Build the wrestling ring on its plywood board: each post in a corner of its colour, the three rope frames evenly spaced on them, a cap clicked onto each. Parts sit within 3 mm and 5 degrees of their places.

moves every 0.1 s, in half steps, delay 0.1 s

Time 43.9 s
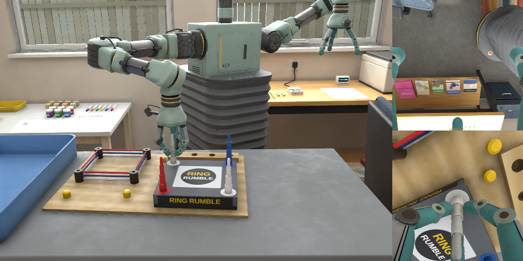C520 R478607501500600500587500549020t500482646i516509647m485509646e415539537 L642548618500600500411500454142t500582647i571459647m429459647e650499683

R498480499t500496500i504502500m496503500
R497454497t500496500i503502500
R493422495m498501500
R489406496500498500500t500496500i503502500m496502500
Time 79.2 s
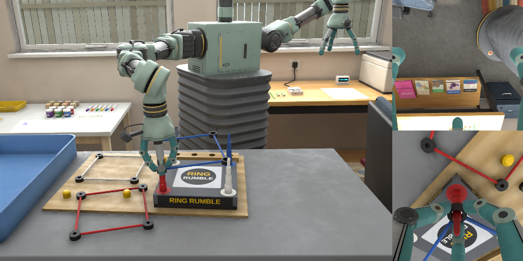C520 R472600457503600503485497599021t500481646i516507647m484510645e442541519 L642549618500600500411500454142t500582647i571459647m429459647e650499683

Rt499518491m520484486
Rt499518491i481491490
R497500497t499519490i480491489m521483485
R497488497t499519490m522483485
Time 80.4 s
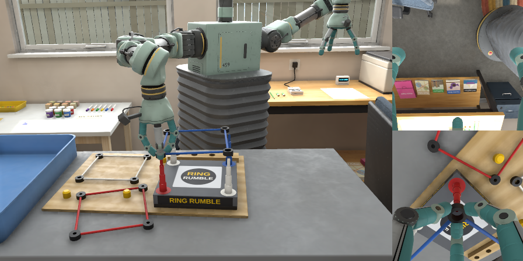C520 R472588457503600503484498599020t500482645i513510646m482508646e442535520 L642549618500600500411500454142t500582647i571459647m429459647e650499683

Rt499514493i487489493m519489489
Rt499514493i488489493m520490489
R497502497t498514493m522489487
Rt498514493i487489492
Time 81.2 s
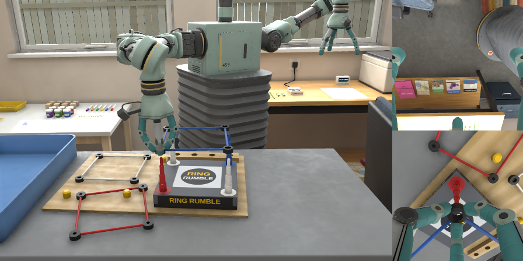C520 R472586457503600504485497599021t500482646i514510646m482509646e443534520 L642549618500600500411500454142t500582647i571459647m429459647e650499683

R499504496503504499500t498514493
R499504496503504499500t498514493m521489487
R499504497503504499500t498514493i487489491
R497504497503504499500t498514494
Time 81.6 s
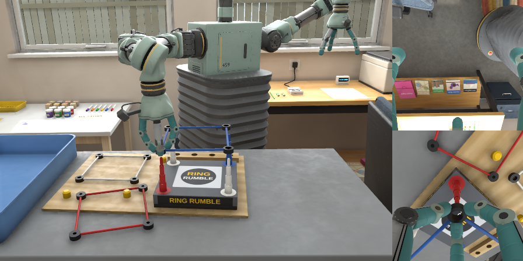C520 R472587457503600505487496599021t500482646i514509646m483509646e444534519 L642549618500600500411500454142t500582647i571459647m429459647e650499683

R497504497503502499500t498514494
Rt498514494i485489492m520488488
R499502496503500499500t498515493
Rt498515493i485490492
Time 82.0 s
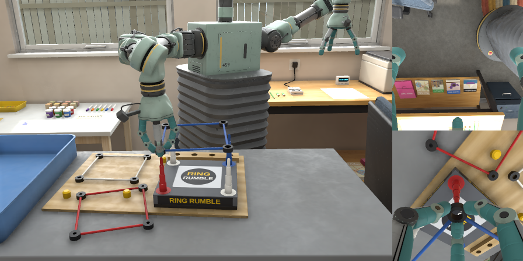C520 R472587457504600506488495599021t500481646i516508646m484509645e444534519 L642549618500600500411500454142t500582647i571459647m429459647e650499683

Rt498515493
Rt498515493
R497502497t498515493
Rt498515493
R497502497500502500500t498515493
Rt498515493
R499502497497504501500t498515493
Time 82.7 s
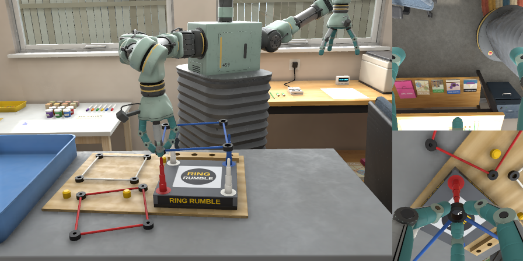C520 R472587457504600506489494599021t500481646i516508647m484509645e445534519 L642549618500600500411500454142t500582647i571459647m429459647e650499683

Rt498515493
R499502497499504502500t498515493i484490491m519488489
R499502497500504500500t498515493
R499502497500504500500t499515493
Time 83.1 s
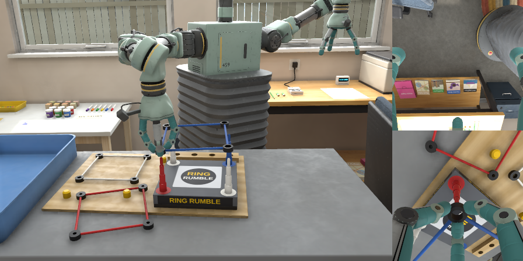C520 R472587457503600505491495599021t500481646i516509647m484509645e444534519 L642549618500600500411500454142t500582647i571459647m429459647e650499683

R499502497500504500500t499515493
R499504497499504502500t499515493
R499502497499504502500t499515493
R499502497497504501500t499515493
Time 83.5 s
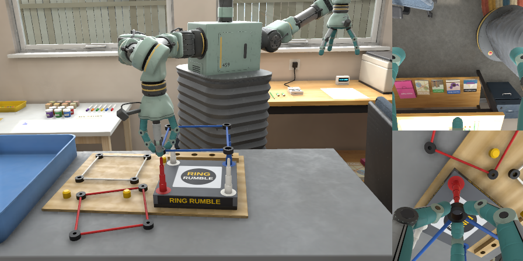C520 R473587457502600504494496600021t500481646i516509647m484509646e444534519 L642549618500600500411500454142t500582647i571459647m429459647e650499683

R499502497t499515493
R499502497500504500500t499515493
R499502497500504500500t499515493
Rt499515493
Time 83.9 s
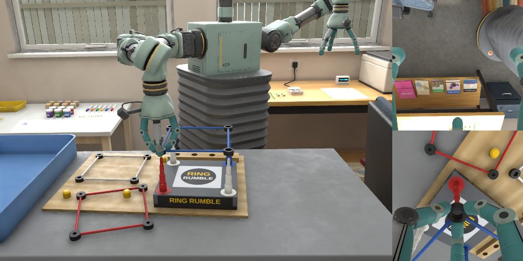C520 R473587457502600503496497600021t500481646i516509647m484509646e443534519 L642549618500600500411500454142t500582647i571459647m429459647e650499683

Rt499515493
R497502497500500500500t499515493
Rt499515493
Rt499515493
Rt499515493
R499504497t499515493
R499512497503500499500t499515493
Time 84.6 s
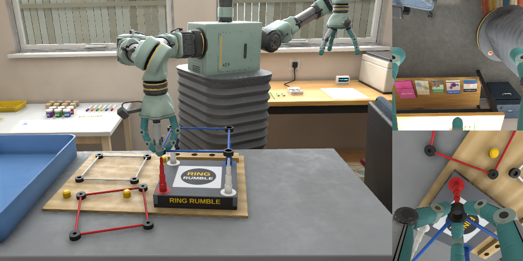C520 R473587457501600503498497600021t500481646i516509647m484509646e443534519 L642549618500600500411500454142t500582647i571459647m429459647e650499683

R499522497503498497500t499515493
R499530497t499515493
R499536496t499515493
R499542497498500499500t499515493
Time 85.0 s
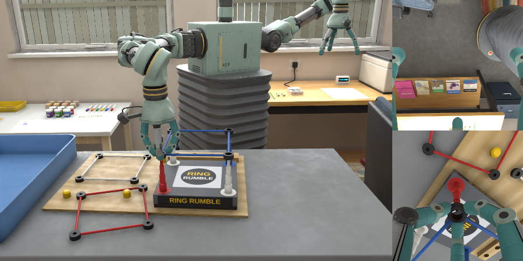C520 R473590457502600504497496600021t500481646i516509647m484509646e443535519 L642549618500600500411500454142t500582647i571459647m429459647e650499683

R499546497t499515493
R499546497t499515493
R499542497499500502500t499515493
R499528497t499515493m519487489
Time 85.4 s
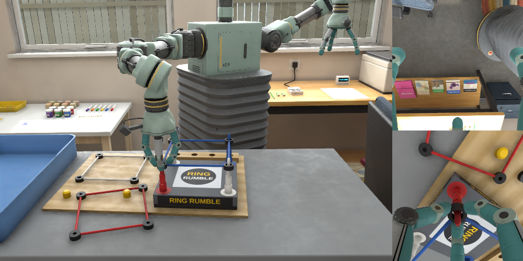C520 R473598457502600503497497600021t500481646i516509647m484509646e443540519 L642548618500600500411500454142t500582647i571459647m429459647e650499683

Rt499515493i484491491
Rt499515493
Rt499515493i484490491m519488488
Rt499515493
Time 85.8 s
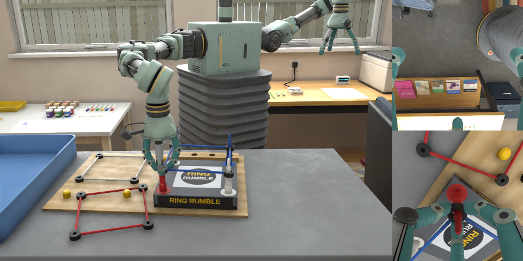C520 R473600457501600503497497600021t500481646i515509646m483509646e443541519 L643549618500600500411500454142t500582647i571459647m429459647e650499683

R497504497501500498500t499515493
R497504497501498496500t499515493
R495504496502498494500t499515493
Rt499515493
R497502497t499515493
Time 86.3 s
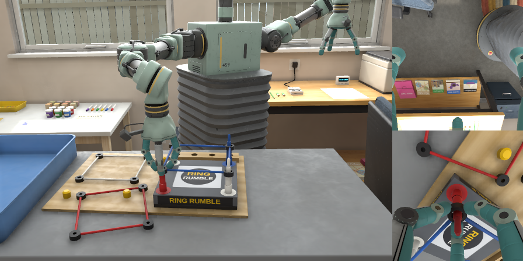C520 R473600457502600503496497600021t500481646i515509646m483509646e443541519 L642549618500600500411500454142t500582647i571459647m429459647e650499683

R499502497501498498500t499515493
Rt499515493
Rt499515493
Rt499515493
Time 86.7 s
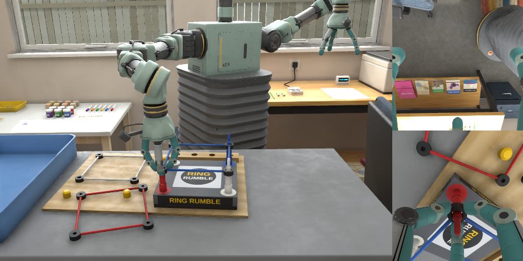C520 R473600457503600503495497600021t500481646i515509646m483509646e442541519 L642549618500600500411500454142t500582647i571459647m429459647e650499683

R499508497t499515493
R499512497t499515493
R499516497t499515493
R497516497t499515493
R497514497t499515493
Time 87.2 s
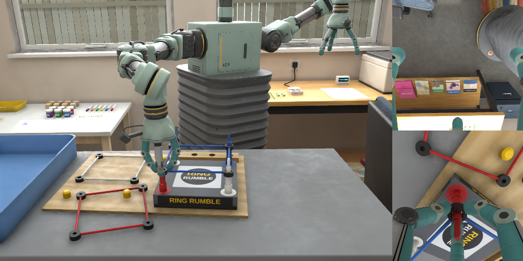C520 R473602458503600503495497600021t500481646i515509646m483509646e442542519 L642549618500600500411500454142t500582647i571459647m429459647e650499683

Rt499515493
R499504497t499515493
Rt499515493
Rt498515493
Rt498515493
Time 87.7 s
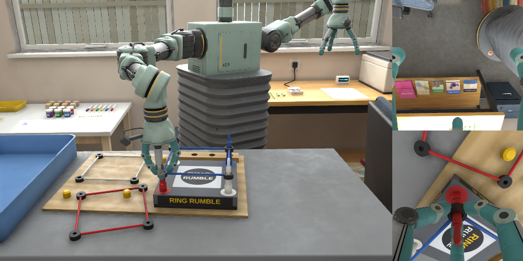C520 R473603458503600503495497600021t500481646i515509646m483509646e442543519 L642549618500600500411500454142t500582647i571459647m429459647e650499683

R497512497t498515493
R499522497t498515493m520489488
R499528497t498515493
R499528496t499511495i488492493m515491491
